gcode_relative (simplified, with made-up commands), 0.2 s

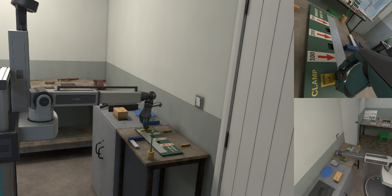R 766 17 47, 0 0 -100, -62 -78 0, 26, tips 14 26 121, 24 67 123, 6 68 122, -8 29 64, -17 31 56. Base. Camera -11 -1730 739, 39 89 -24, 92 -38 7

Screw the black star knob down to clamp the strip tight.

G91 G1 X0.0 Y0.0 Z0.0 A-0.1 B-0.1 C0.5 S11.4
M100 (thumb) -0.8 -9.0 3.6
M100 (index) 1.0 3.7 1.2
M100 (middle) 0.3 3.9 2.1
